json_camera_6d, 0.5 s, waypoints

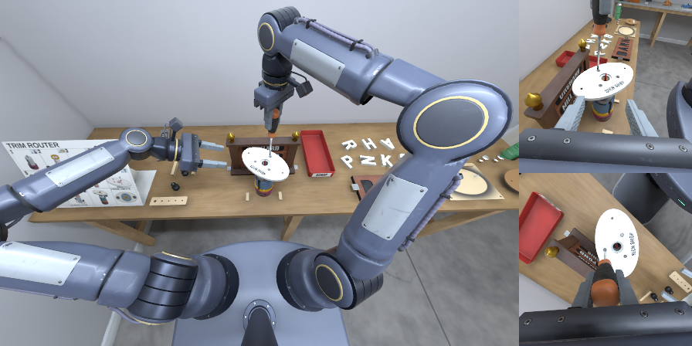R 40 -154 527, 0 55 84, -68 61 -40, 29. L -125 -54 562, 86 9 51, 23 81 -53, 60. Base. Head -3 56. Camera 728, 0 -55 -83
{"right": {"position": [0.040, -0.154, 0.527], "rotation": [0.729, 0.574, -0.374, -0.685, 0.607, -0.403], "gripper": 0.029}, "left": {"position": [-0.125, -0.054, 0.562], "rotation": [0.460, -0.574, -0.677, 0.232, 0.814, -0.533], "gripper": 0.060}, "base": [0.000, 0.000, 0.000], "head": [-0.056, 0.983]}

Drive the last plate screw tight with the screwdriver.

{"right": {"position": [0.042, -0.153, 0.526], "rotation": [0.955, -0.249, 0.163, 0.298, 0.796, -0.527], "gripper": 0.000}, "left": {"position": [-0.125, -0.055, 0.563], "rotation": [0.459, -0.574, -0.677, 0.232, 0.814, -0.533], "gripper": 0.060}, "base": [0.000, 0.000, 0.000], "head": [-0.063, 0.974]}
